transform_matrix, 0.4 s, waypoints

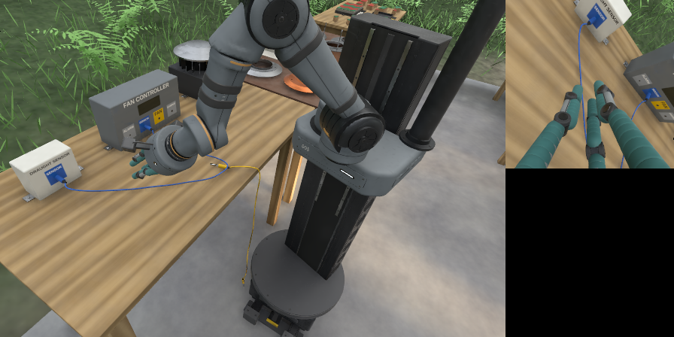R 513 -279 953, 21 -70 -69, 21 -65 73, 22. Base. Camera 721 302 1477, -56 -50 -66, -72 69 8
matrix: 0.954 0.215 0.211 0.513 0.301 -0.651 -0.697 -0.279 -0.012 0.728 -0.685 0.953; gripper: 0.022
base: 0.000 0.000 0.000

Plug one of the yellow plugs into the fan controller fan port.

matrix: 0.953 0.214 0.215 0.511 0.303 -0.650 -0.697 -0.279 -0.009 0.729 -0.684 0.954
base: -0.078 -0.021 0.062
